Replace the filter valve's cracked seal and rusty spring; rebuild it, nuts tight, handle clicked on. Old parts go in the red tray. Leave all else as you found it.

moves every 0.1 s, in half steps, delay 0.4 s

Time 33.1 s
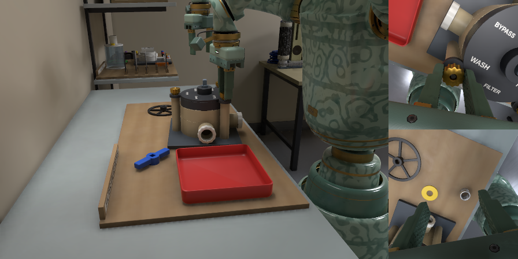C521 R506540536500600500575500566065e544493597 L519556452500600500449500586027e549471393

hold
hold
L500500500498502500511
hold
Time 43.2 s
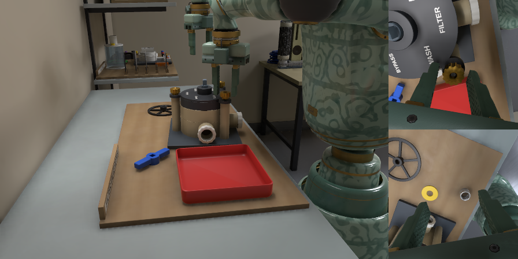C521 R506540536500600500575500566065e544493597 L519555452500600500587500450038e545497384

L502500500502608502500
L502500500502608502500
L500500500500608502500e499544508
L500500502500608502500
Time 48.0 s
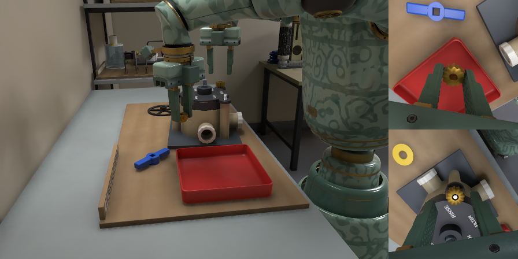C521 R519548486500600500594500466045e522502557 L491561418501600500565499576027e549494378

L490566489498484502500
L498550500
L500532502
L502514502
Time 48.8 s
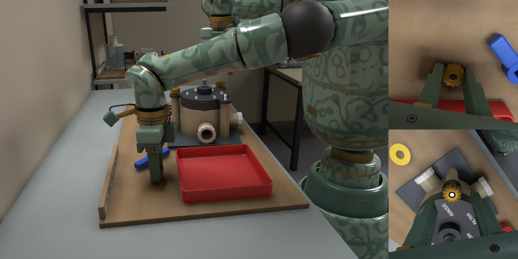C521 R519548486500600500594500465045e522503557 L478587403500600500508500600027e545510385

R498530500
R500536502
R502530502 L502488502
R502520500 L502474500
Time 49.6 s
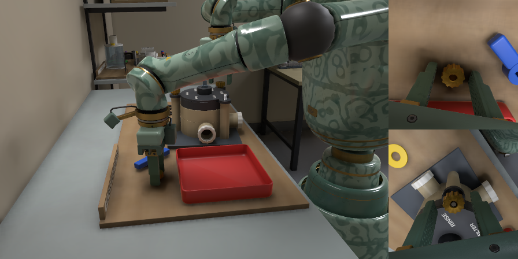C521 R519557486500600500594500465045e522508557 L478587403500600500508500600044e545509384

R500498500500454500490 L502486500
R500498502500414500490
R500498502500396500490
R500498502500392500500
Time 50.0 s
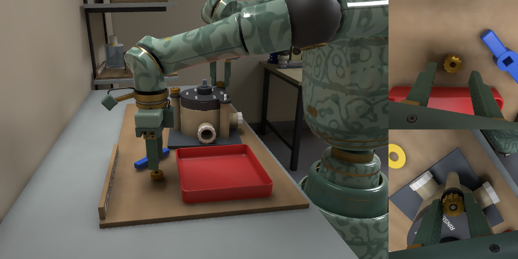C521 R519558486500600500594499466027e522508557 L478577403500600500508500600044e546505382

R500498502500390500500
R500500502500390500500
R500500502500392500500
R500500502500392500500
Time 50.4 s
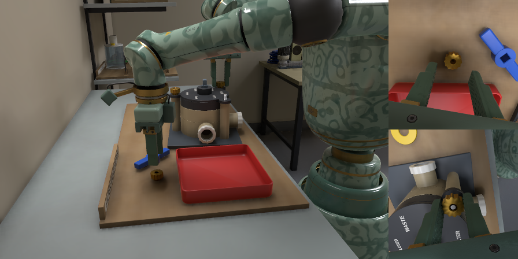C521 R519557486500600500598500518027e522504557 L478576403500600500508500600044e546504382

R500500502500392500500
R500500502500392500500
R500500502500392500500
R500500502500390500500
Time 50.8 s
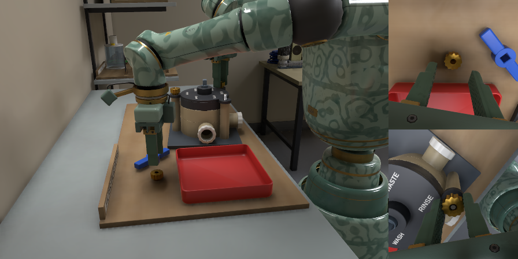C521 R519557486500600500553500585027e522499557 L478576403500600500508500600044e546504382

R500500502500390500500
R500500502500392498500
R500500502500392498500
R500500502500392500500
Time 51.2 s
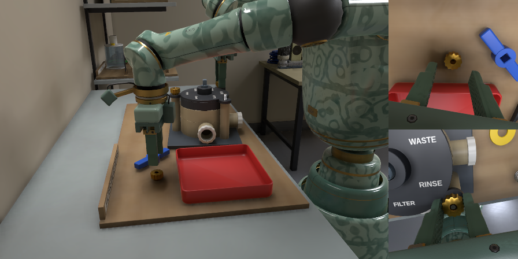C521 R519557486500600500465500594027e523492557 L478576403500600500508500600044e546504382

R500500502500392500500
R500500502500392498500
R500500502500392498500
R500500502500392498500
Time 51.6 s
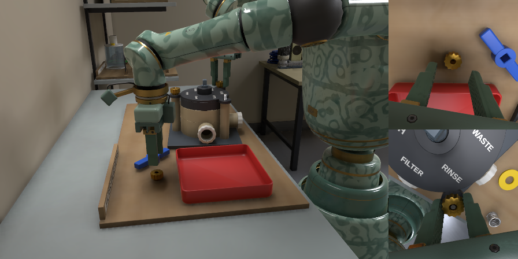C521 R519557486500600500407500538027e523488556 L478576403500600500508500600044e546504382

R500500502500390498500
R500500502502390500500
R500500502502392500500
R500500502502392500500
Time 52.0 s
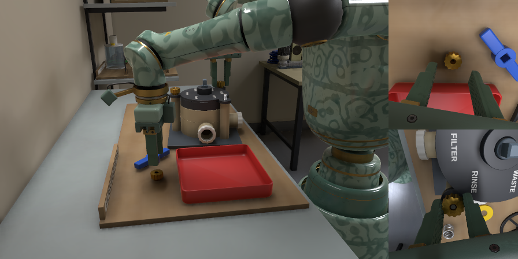C521 R519557486500600500405500468027e524486556 L478576403500600500508500600044e546504382

R500500502502392500500
R500500502502392500500
R500500502502392500500
R500500502502398500500
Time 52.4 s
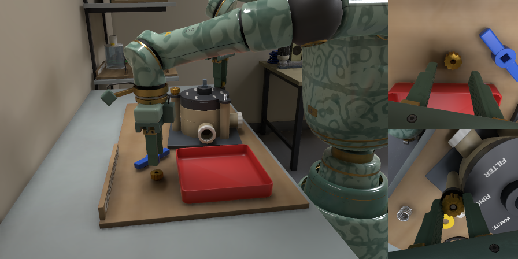C521 R519557485500600499469499405027e525483555 L478576403500600500508500600044e546504382

R500500502502436500500
R500500502502478500500
hold
hold
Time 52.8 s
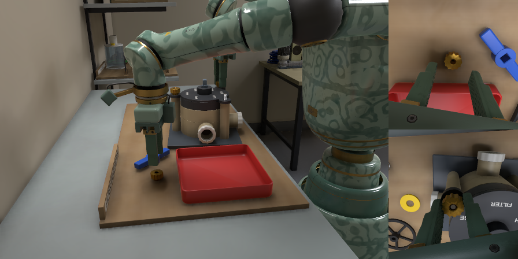C521 R519557485500600499539499408027e525481554 L478576403500600500508500600044e546504382

R500500502502500500511
hold
hold
R502498502500502500500
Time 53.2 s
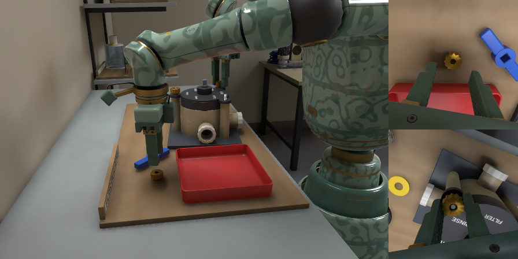C521 R519557485500600499564500423027e525480554 L478576403500600500508500600044e546504382

R502498502500526500500
R502498500500568500500 L502498502
R500500500500598500500
R500500500500608502500
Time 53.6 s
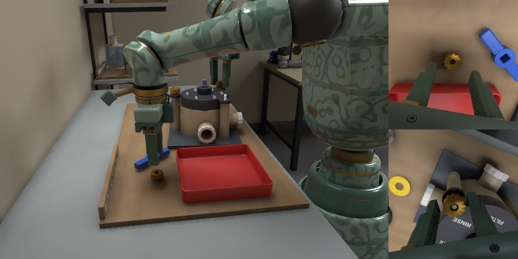C521 R519557486500600500564500423038e525480554 L478576403500600500508500600044e546504382

R502498500500608502500
R502498500500608500500
R500500500500610500500
R500500500500610502500
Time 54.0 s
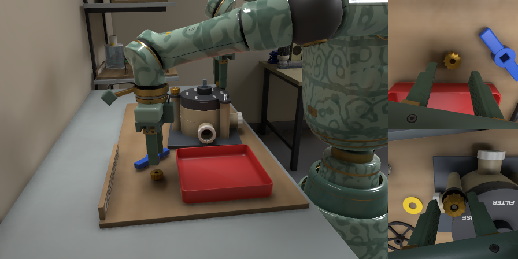C521 R519557486500600500505500400038e525482554 L478576403500600500508500600044e546504382

R502498500500608502500
R502498500500608500500
R502500500500608500500
R500500500500608502500
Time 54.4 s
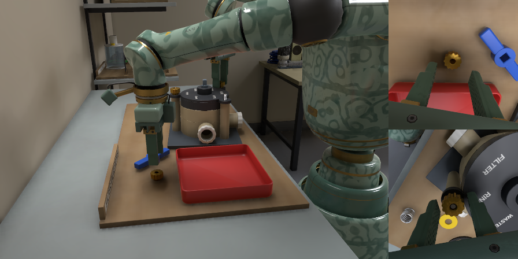C521 R519557486500600500437500422038e524484555 L478576403500600500508500600044e546504382

R502498500500608502500
R502498500500608502500
R502500502500610500500
R500500502500610500500
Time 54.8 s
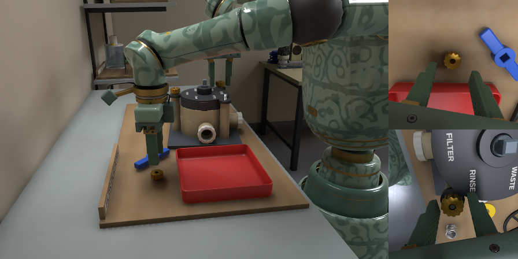C521 R519557486500600500400500503038e524487556 L478576403500600500508500600044e546504382

R500498500500608502500
R502500500500608502500
R502500500500608500500
R502500500500608500500
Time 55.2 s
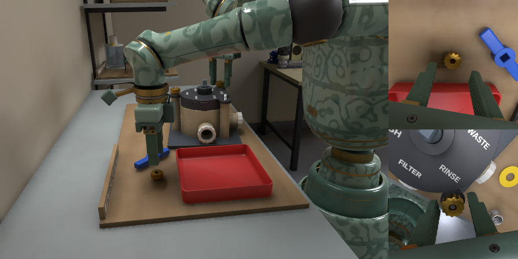C521 R519557486500600500427500568038e523490556 L478576403500600500508500600044e546504382

R502498500500608502500
R502498500500608500500
R502498500500608500500
R500500500500610500500
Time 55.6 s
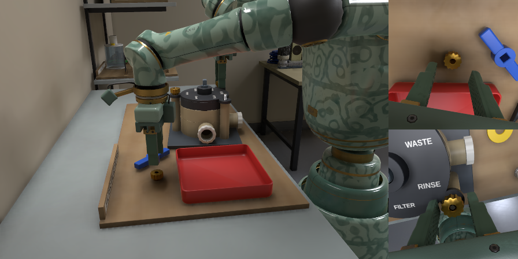C521 R519557486500600500510500599038e522496557 L478576403500600500508500600044e546504382

R502500500500608500500
R502500500500608500500
R502500500500608500500
R500498500500608500500
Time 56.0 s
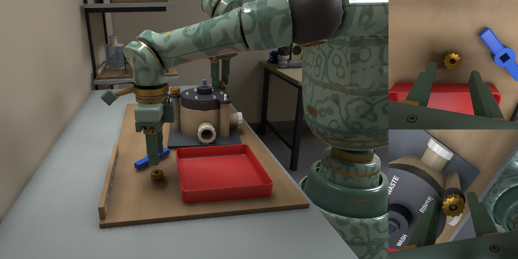C521 R519557486500600500573500568038e522499557 L478576403500600500508500600044e546504382

R500498500502584500500
R502500500502540500500
hold
hold
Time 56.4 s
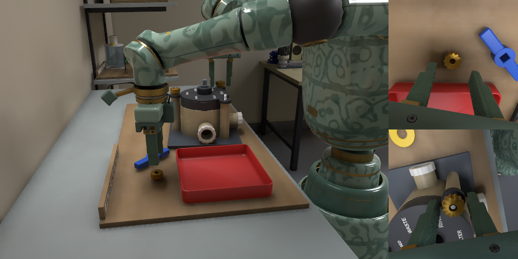C521 R519557486500600500598500482038e522507558 L478576403500600500508500600044e546504382

R502498500500500500462
hold
hold
hold
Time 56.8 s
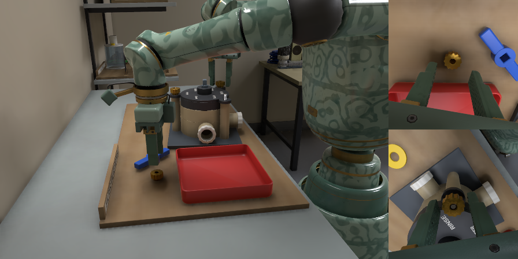C521 R519557486500600500594500465038e522508557 L478576403500600500508500600044e546504382

R500500500500492500500
R500498500500454500500
R500498500498414500500
R500500500498394500500
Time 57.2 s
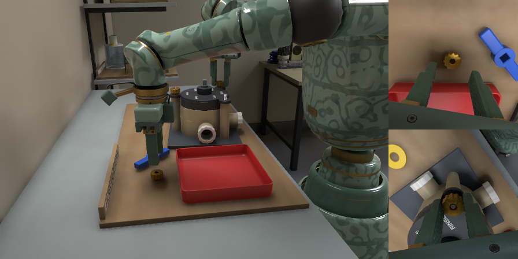C521 R519557486501600500594500465027e522508557 L478576403500600500508500600044e546504382

R500500502500392500500
R500500502500392500500
R500500500500392500500
R500500500500392500500
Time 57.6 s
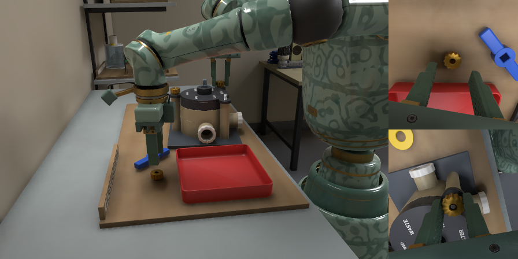C521 R519557486500600500600500508027e522505557 L479576403500600500508500600044e546504382

R500500500500392500500
R500500500500392500500
R500500500500390500500
R500500500500390500500
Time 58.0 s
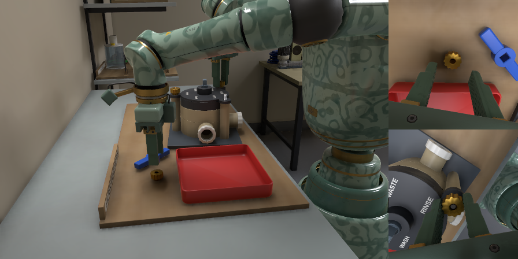C521 R519557486500600500554500584027e522498557 L479576403500600500508500600044e546504382

R500500500500392500500
R500500500500392500500
R500500500500392500500
R500500500500392500500
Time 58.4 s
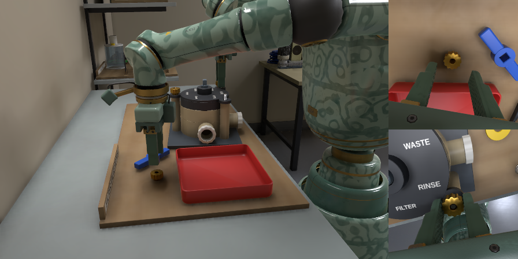C521 R519557486500600500484500599027e522494557 L479576403500600500508500600044e546504382

R500500500500392498500
R500500500500392498500
R502500500500390500500
R502500500500390500500
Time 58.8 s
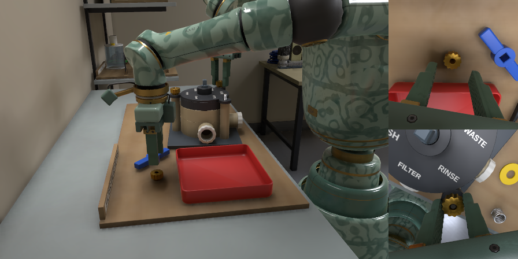C521 R519557486500600500412500547027e523489556 L479576403500600500508500600044e546504382

R502500500500392500500
R502500500502392500500
R502500500502392498500
R502500500500392498500
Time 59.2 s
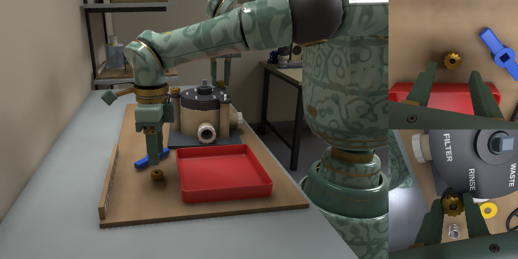C521 R519557486500600500403500477027e524486556 L478576403500600500508500600044e546504382

R502500500500390498500
R502500500502390500500
R502500500502392500500
R502500500500392498500
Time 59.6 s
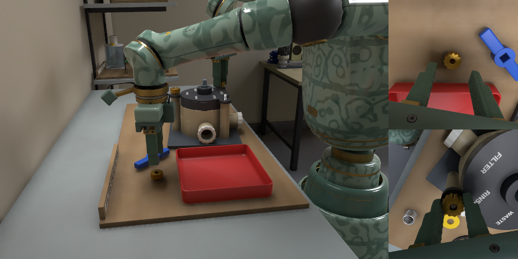C521 R519557485500600500450499413027e524483555 L478576403500600500508500600044e546504382

R502500500500398498500
R502500500502436500500
hold
hold
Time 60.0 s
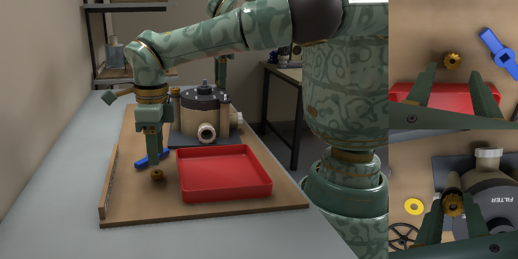C521 R519557485500600499540500408027e525481554 L478576403500600500508500600044e546504382

R502500500500500500500
hold
R502500500500500500511
hold
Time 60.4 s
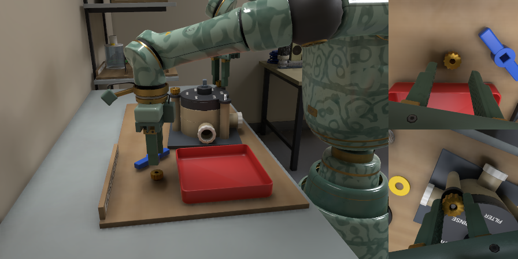C521 R519557485500600500564500423027e525480554 L478576403500600500508500600044e546504382

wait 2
R500498502500508500500
R500498502500546500500
R502500500500586500500
R502500500500606500500
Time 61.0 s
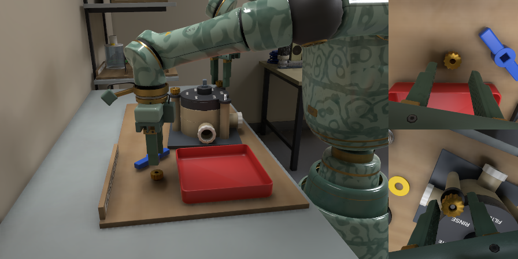C521 R519557485500600500564500423038e525480554 L478576403500600500508500600044e546504382

R500498500500608502500
R500498500500608502500
R502500500500608500500
R502500500500610500500
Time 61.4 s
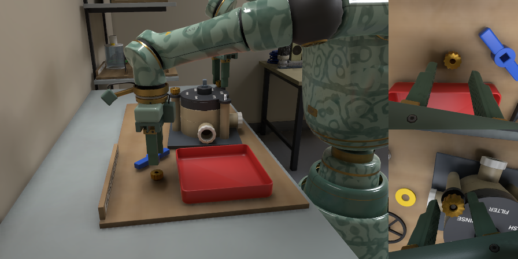C521 R519557485500600500535500406038e525481554 L478576403500600500508500600044e546504382

R500498502500610500500
R500498502500608502500
R502500500500608502500
R502500500500608500500
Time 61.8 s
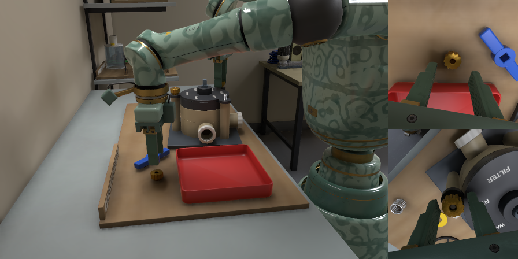C521 R519557485500600500446500416038e524484555 L478576403500600500508500600044e546504382

R500498500500608500500
R500498500500608502500
R502500500500608502500
R502500500500610500500
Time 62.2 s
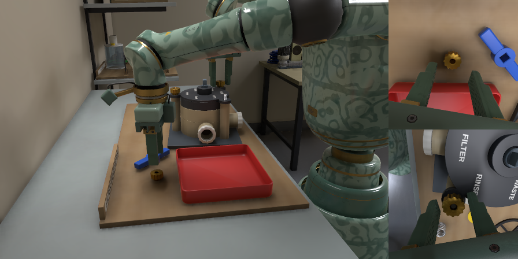C521 R519557486500600500404500472038e524486555 L478576403500600500508500600044e546504382

R500500502500610500500
R500498502500608502500
R502498500500608502500
R502498500500608500500
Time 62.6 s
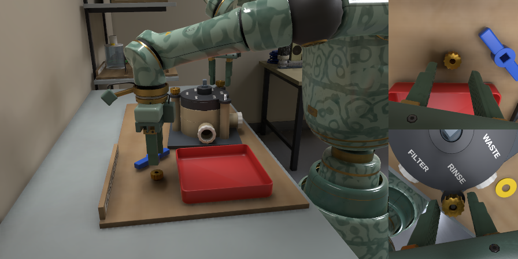C521 R519557485500600500420500560038e523490556 L478576403500600500508500600044e546504382

R502500500500608500500
R502500500500608500500
R502500500500608500500
R500500500500608500500
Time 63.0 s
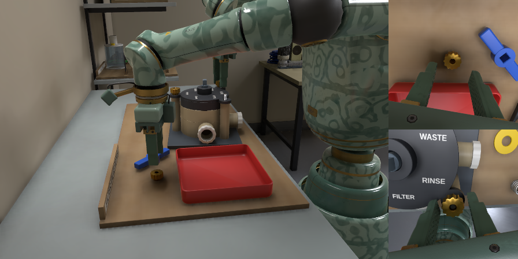C521 R519557486500600500490500599038e522495557 L478576403500600500508500600044e546504382

R500498500500608502500
R502498500500608500500
R502500500500610500500
R500500502502610500500e500518498
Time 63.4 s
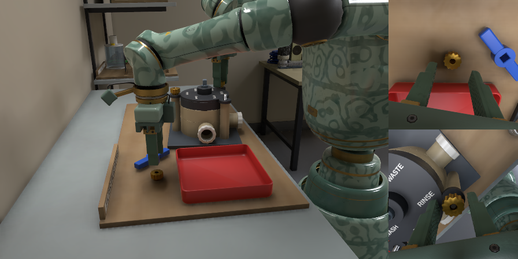C521 R519557486500600500558500582038e522498557 L478576403500600500508500600044e546504382

R502500500502600500500
R502498500500562500500
R502500500500522500500
hold
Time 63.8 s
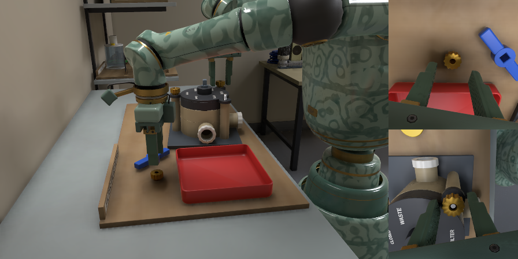C521 R519557486500600500599500513038e522504557 L478576403500600500508500600044e546504382

hold
R500498500500498500462
hold
hold
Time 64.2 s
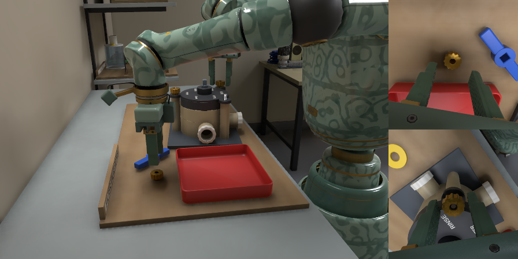C521 R519557486500600500594500465038e522506557 L478576403500600500508500600044e546504382

hold
R502498502500494500500
R502498502498456500500
R502498502500414500500
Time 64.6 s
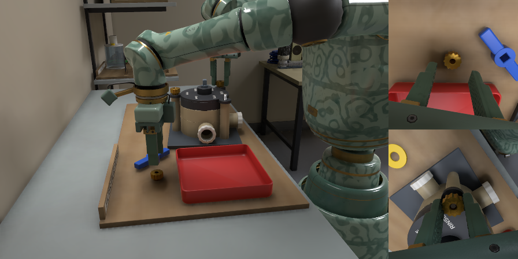C521 R519557486500600500594500465027e522506557 L479576403500600500508500600044e546504382

R500498502500394500500
R500498502500390500500
R500498502500390500500
R500500502500390500500
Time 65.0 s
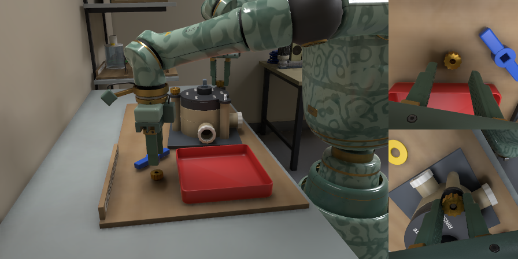C521 R519557486500600500598500478027e522505557 L478576403500600500508500600044e546504382

R500500502500392500500
R500500500500392500500
R500500500500390500500
R500500500500390500500
